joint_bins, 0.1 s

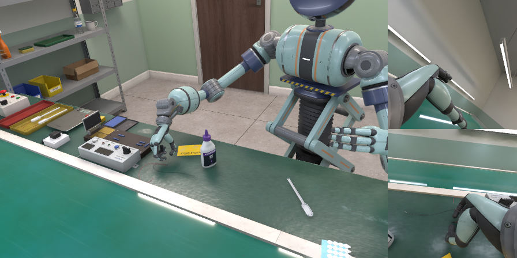R joints 52 26 -32 68 59 -64 17, 709 -183 774, -6 45 -89, 99 13 -1, 9, tips 18 30 106, 18 64 108, 6 43 74, -10 40 67. L joints 14 29 34 111 97 -57 25, 518 378 1043, 42 -91 -2, -82 -37 -43, 96, tips 15 12 123, 21 -106 124, 4 -106 125, -13 -107 122. Torso joints 270. Camera 1205 736 1488, -49 -72 -50, -79 61 -10

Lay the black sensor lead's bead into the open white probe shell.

129 126 128 123 128 130 125 25 128 128 128 128 128 128 128 128 128 128 128 128 128 128 128 128 128 128 128 255 128 128 128 128 128 128 128 128 128 128 128 128 128
